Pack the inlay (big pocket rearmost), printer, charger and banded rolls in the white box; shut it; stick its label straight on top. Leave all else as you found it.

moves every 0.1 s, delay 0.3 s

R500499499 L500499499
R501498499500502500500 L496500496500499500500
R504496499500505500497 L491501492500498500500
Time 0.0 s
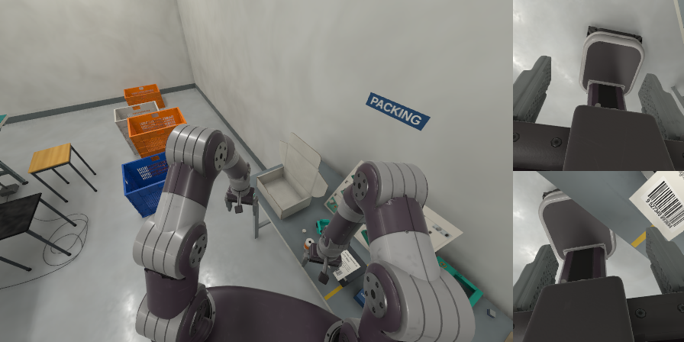C545 R556687308500600500598500481094e556560299 L485664354499600500598500481094e473551312

R508493498500510500500 L481503485500495500500
R514489496500516500485e512490498 L470506476500492500500e493497496
R520485495500523500500e518486496 L461508470501489500500e480494491
R527482495500529500482 L457509467501487500500
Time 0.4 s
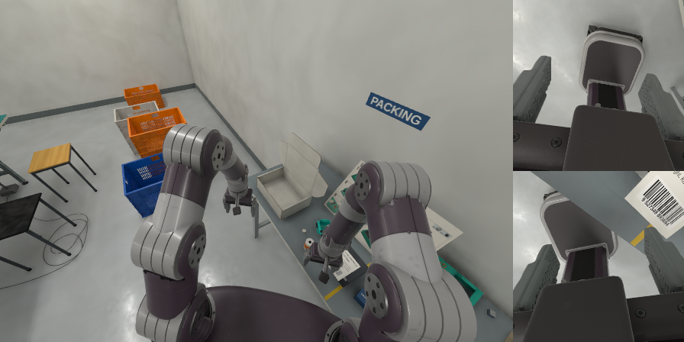C545 R558685307500600500596500471078e557559297 L479665350500600500599500486094e471550311

R532482493500534500500 L457509466500486500500
R537483493500538499482 L459508468500485500500
R539486493500539499500 L467507474500487501500
R541488493500540500486 L478505482499491501500
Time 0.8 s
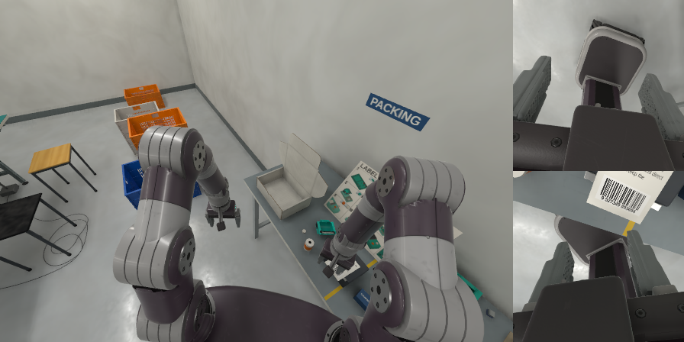C545 R568679306499600500578500438058e566553293 L464669338501600500600499502094e462549308

R542491493500540500500 L488502491499495501500
R544493492499540499500 L495500496
R543494492499539499500
R541494492500536499500
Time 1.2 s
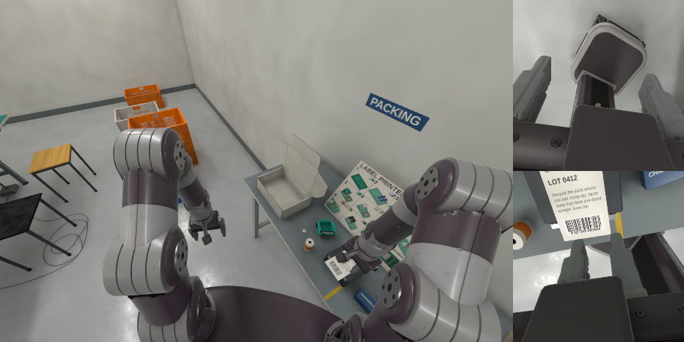C545 R585674304499600501531501405026e576550286 L454672330501600500599499516094e455549306

R536495493500531499500
R530496494499526499500
R522497495499519499500
R514498497500512499500
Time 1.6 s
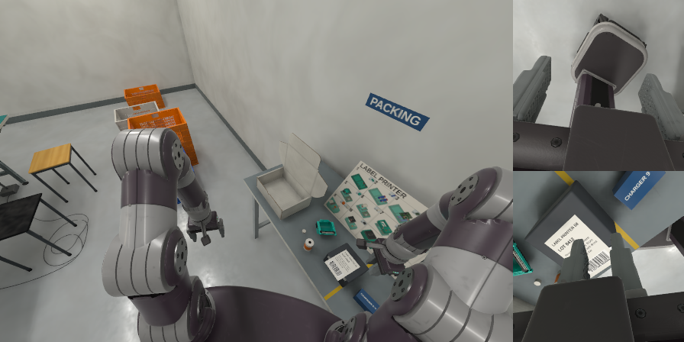C545 R601672301499600501480501402026e584550281 L453672330500600500599500516094e455549306

R507498498500506499500
R502499499
hold
hold
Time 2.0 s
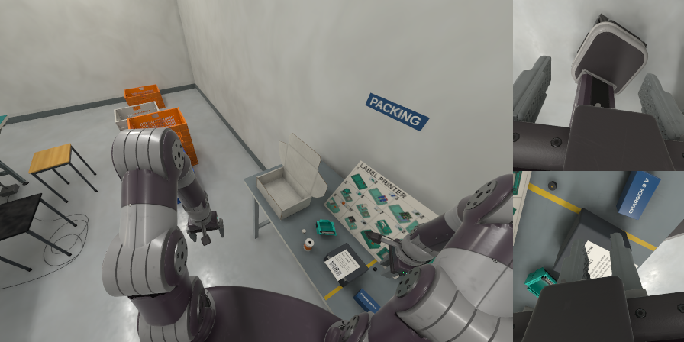C545 R608672300500600500461500408026e587551279 L453672330500600500599500516094e455549306

hold
hold
hold
R499498498 L499499498
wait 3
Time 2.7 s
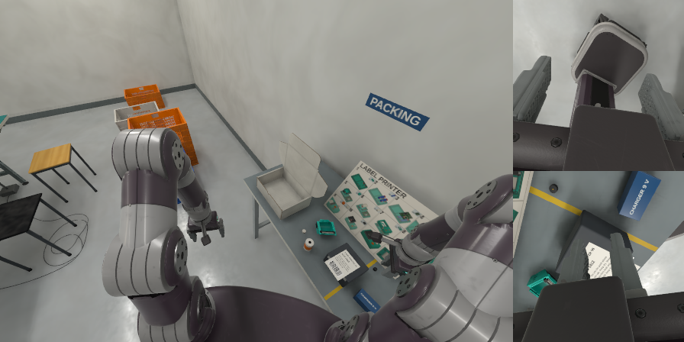C545 R608672300500600500461500408026e587551279 L453672330500600500599500516094e455548306

B500500499
B502497494
B505493484
B508488473
B511483463
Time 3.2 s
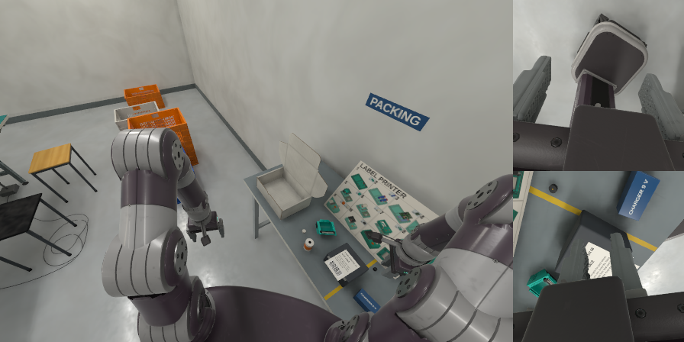C545 R608672300500600500461500408026e588551279 L453672330500600500599500516094e456548307

B514478453
B516474444
R501500499 B518471436
B519468430
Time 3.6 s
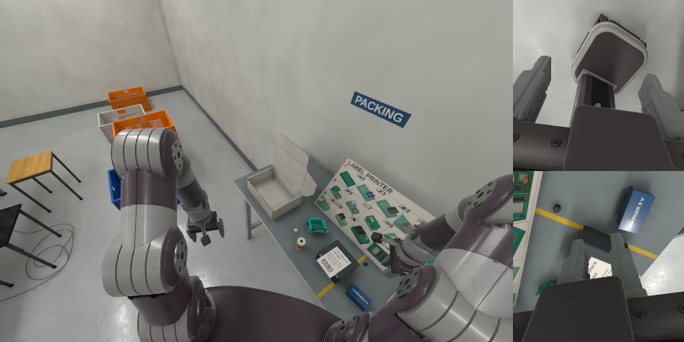C545 R609671300500600500461500408026e590551278 L454672330500600500599500516094e459548308

B521466425
B522464421
B522463419
B522462418
